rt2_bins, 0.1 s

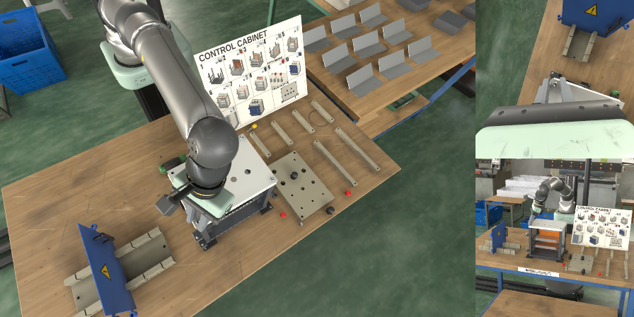R 790 -86 239, 15 -34 -93, -92 -40 0, 21. Base. Camera 935 -81 750, -40 26 -88, 52 86 2

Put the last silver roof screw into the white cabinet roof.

0 126 129 134 128 128 128 206 128 128 128
